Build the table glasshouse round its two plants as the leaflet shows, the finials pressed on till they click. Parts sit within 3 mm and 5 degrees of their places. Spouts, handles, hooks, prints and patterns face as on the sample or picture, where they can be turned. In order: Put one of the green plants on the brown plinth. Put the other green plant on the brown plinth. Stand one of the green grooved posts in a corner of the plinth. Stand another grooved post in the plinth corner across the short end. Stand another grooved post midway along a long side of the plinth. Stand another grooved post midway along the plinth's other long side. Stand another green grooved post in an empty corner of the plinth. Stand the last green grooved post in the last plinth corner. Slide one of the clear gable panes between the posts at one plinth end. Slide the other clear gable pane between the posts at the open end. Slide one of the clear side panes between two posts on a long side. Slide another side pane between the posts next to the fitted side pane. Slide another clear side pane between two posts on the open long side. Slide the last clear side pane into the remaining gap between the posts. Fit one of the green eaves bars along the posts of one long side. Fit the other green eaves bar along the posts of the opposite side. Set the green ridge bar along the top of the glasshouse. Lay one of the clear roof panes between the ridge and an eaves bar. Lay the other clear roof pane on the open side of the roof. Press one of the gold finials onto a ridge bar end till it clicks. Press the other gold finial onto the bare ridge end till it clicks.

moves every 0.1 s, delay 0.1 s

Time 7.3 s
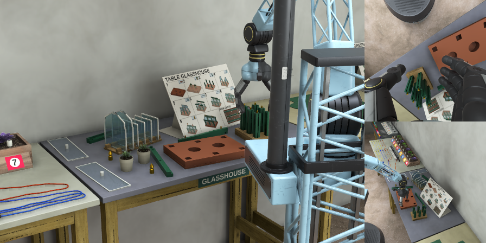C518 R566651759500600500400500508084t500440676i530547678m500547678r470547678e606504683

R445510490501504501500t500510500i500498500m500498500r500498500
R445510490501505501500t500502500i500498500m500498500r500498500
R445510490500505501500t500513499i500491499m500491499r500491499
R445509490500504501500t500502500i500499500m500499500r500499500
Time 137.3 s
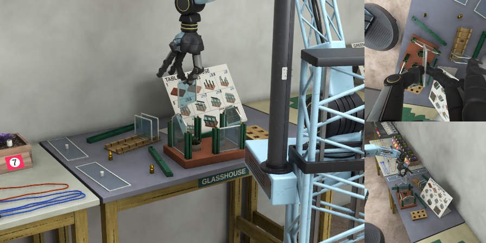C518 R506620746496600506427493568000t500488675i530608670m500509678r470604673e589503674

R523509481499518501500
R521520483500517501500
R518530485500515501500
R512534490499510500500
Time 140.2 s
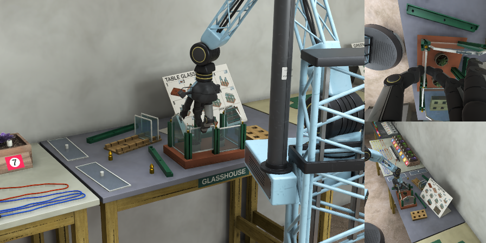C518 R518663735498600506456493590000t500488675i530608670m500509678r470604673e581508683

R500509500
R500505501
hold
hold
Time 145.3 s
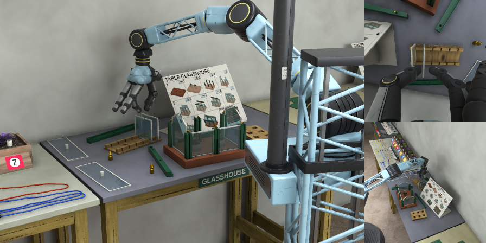C518 R459661796498600497429497429017t500479676i530625657m500519678r470618663e555567737

Rr500503497
Rr500502498
hold
Rr500505496
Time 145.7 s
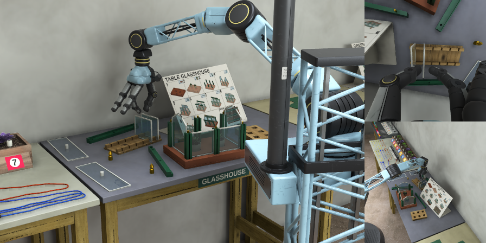C518 R459662796498600498429497429017t500479676i530625657m500519678r470622660e555567737

hold
Rr500502498
R500500500
R500503500
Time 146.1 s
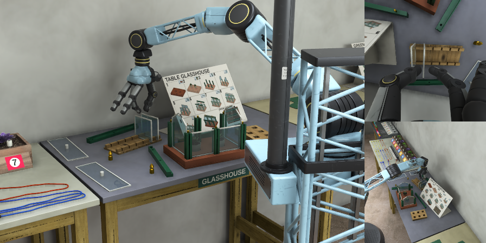C518 R459662796498600498429497429017t500479676i530625657m500519678r470625656e555567737

R500507500
R500512500500499500500
R500515500
R500516500
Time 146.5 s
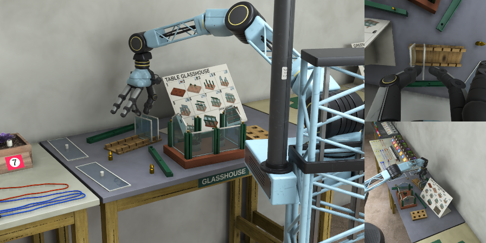C518 R459665797498600498430497429017t500479676i530625657m500519678r470625656e555568737

R500515500
R500511499
R500507499
R500503500
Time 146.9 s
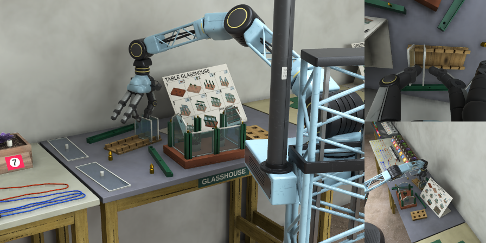C518 R459671796498600498430497429017t500479676i530625657m500519678r470625656e554571738

hold
hold
hold
hold
Rt500501500m500499500
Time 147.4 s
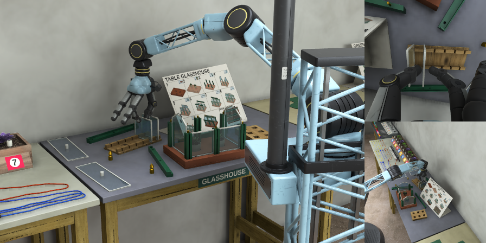C518 R459672797498600498430497429017t500479676i530625657m500519678r470625656e554571738

Rt500505500m500495500
hold
Rt500504500m500495500
Rt500505500m500495500
Rm500495500
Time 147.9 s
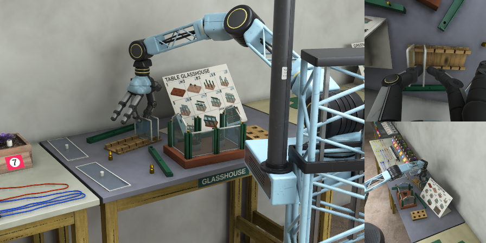C518 R459672797498600498430497429007t500483676i530625657m500514678r470625656e554571738

Rt500504500m500495500
Rt500505500m500495500
Rt500504498i500499501m500493497r500498502
Rt500509495i500495504m500485492r500493506
R500499500t500513493i500491507m500478488r500493506
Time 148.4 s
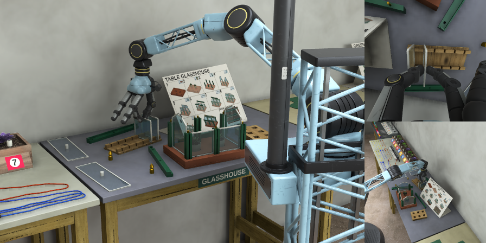C518 R459672797498600498430497429000t500487676i530624657m500510678r470624657e554571738

R500494500i500492506m500480489r500493506
R501487499t500513494i500492506m500480490r500492506
R501477499i500492505r500492506
R501467500i500492505r500492506
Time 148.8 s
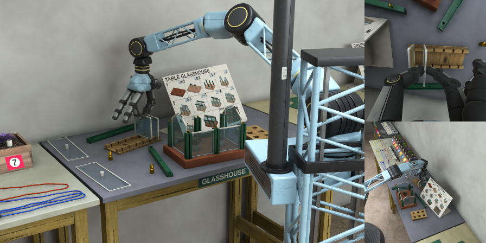C518 R459668796498600498430497429000t500488675i530614665m500509677r470615665e554570738

R500455501i500492505r500492505
R502449499500502500500i500492505
R510455497500508500500i500492505r500497502
R518466495500514500500i500492504r500496502
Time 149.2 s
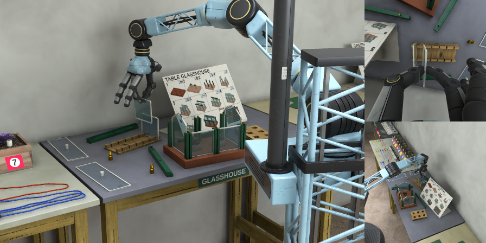C518 R460649796497600498428497430000t500488675i530604672m500509677r470605671e556563734

R523479495500517500500i500493504
R524488494500518499500e521477493
R524494494500519499500i500496502r500497502
R524496494500519500500i500498501r500496502
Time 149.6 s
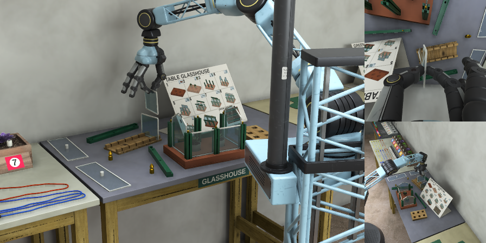C518 R469641794498600500413498451000t500488675i530597676m500509677r470602673e564551731

R524496494500519501500
R525496494500519500500i500499500r500499500
R524496494500519500500r500499500
R524495494500519500500r500498501
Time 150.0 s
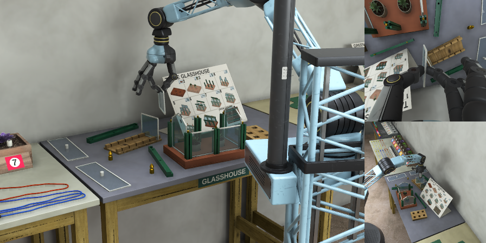C518 R480640792497600501403498478000t500488675i530594677m500509677r470598675e571541726

R524495494500518500500
R524496494500518500500r500497501
R524496494500519501500
R524496494500519501500
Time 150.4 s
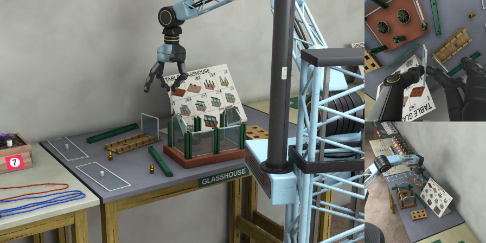C518 R490638789497600502400497506000t500488675i530594677m500509677r470595676e577533721

R524496494500519501500
R524496494500518500500
R524495494500518500500
R525496494500519501500
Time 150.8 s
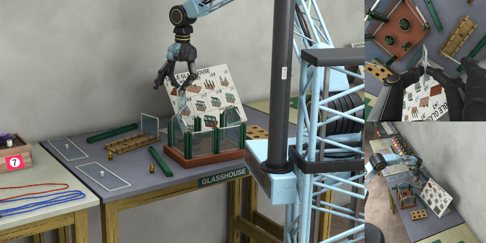C518 R500636787497600504406496533000t500488675i530594677m500509677r470594676e582525714

R524496494500519501500
R524496494499519501500
R523496494499518501500
R525496494500518500500
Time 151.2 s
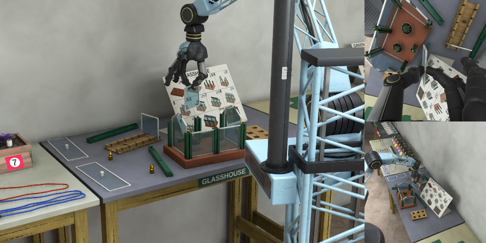C518 R511635784496600505419494559000t500488675i530594677m500509677r470594676e587519707

R525496494500519500500
R524496494500519501500
R523498494500518501500
R522500494500517501500
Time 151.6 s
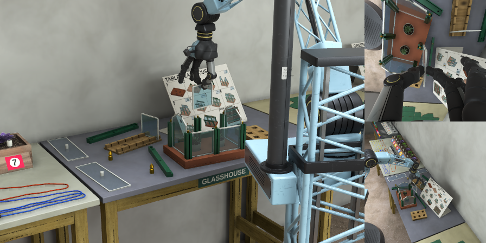C518 R521633782497600506439493579000t500488675i530594677m500509677r470594676e590514700

R518505495500514501500
R514510497500511501500
R509512498500506500500
R504510498500503500500
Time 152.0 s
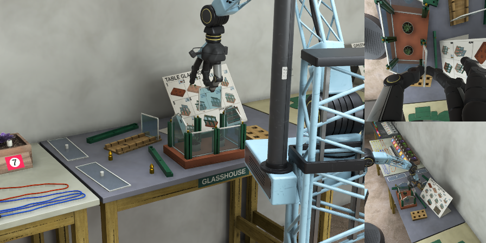C518 R529636780496600507455492589000t500488675i530594677m500509677r470594676e592511695

R501505500500501500500
R500502500
hold
hold
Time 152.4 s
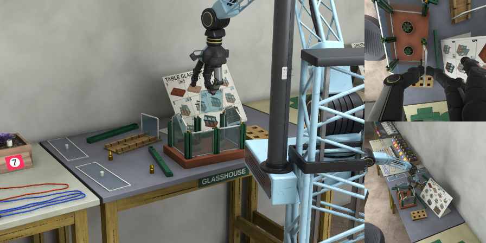C518 R529638780496600507457492590000t500488675i530594677m500509677r470594676e592511696

hold
R500502501
R499504501
R499507501501500499500
R499507501
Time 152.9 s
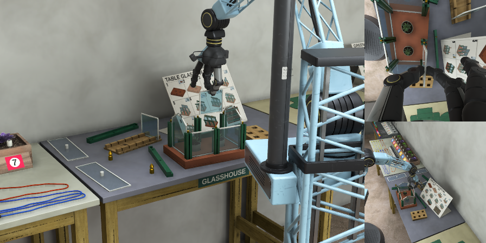C518 R529639780496600507456492590000t500488675i530594677m500509677r470594676e592512696

R499507500
R500508500
R501510500
R500512500
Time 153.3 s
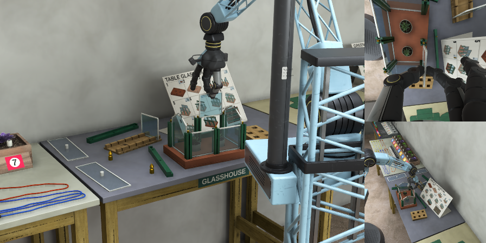C518 R528643781497600508456492590000t500488675i530594677m500509677r470594676e590513698

R500517500
R500522500e500508512
R500524500e499509513
R500524500
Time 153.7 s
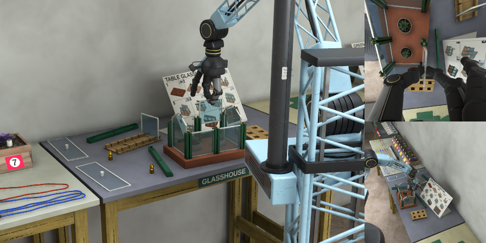C518 R528650780498600508456492590000t500488675i530594677m500509677r470594676e590515701

R500523500
R500522500
R501520500
R500517500
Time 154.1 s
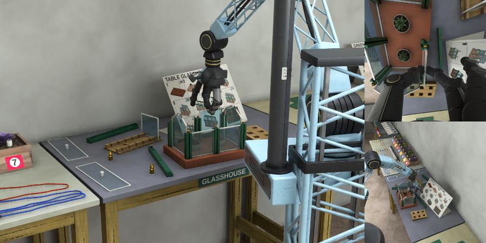C518 R528660781498600507456492590000t500488675i530594677m500509677r470594676e588519706

R500513499
R500510500
R500505500
hold
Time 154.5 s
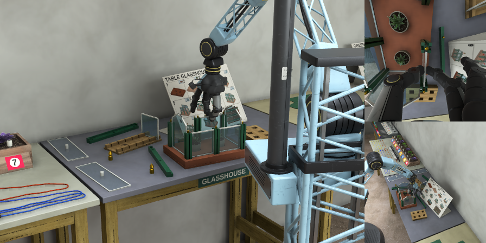C518 R528666781497600508456492590000t500488675i530594677m500509677r470594676e586521709

hold
Rt500510496m500484493
Rt500503499m500495498
Rt500499500m500501500
hold
Rt500499500
Rt500499500m500500499
Rt500497500m500502500
Rt500493500i500510495m500508500r500510495
